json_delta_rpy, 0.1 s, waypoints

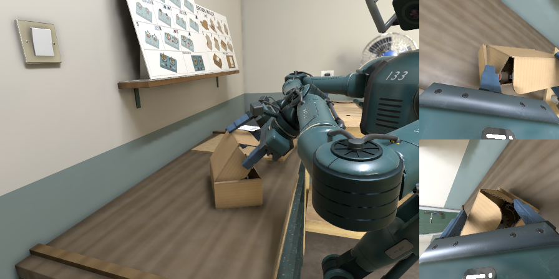R 489 -88 948, 85 17 -50, -23 -73 -65, 105. L 441 91 928, 67 -16 -73, 1 -97 22, 0. Base. Camera 373 729 1165, 24 -94 -26, -97 -23 -7

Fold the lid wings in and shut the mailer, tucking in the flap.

{"right": {"position": {"x": -14.4, "y": -12.2, "z": -22.3}, "rotation": {"roll": -10.8, "pitch": 6.5, "yaw": 5.2}, "grip": 0.95}, "left": {"position": {"x": -45.6, "y": -14.1, "z": 30.4}, "rotation": {"roll": -5.6, "pitch": 7.9, "yaw": -1.8}}, "base": {"forward": 0.2, "left": -0.2, "turn_left": 0.0}}
